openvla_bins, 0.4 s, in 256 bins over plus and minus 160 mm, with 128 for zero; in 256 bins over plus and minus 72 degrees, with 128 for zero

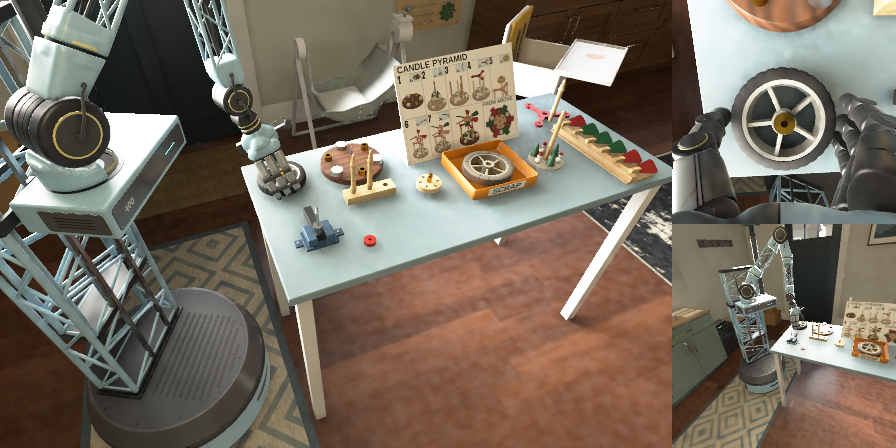R -165 -155 1258, 35 60 72, 27 67 -69, 146, tips 0 -85 176, 30 81 178, 0 84 178, -30 81 178. Base. Camera 803, -3 -71 -70

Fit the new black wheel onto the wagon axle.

128 119 119 128 128 128 212 128 154 133 128 115 131 128 112 131 128 114 131 128 128 128
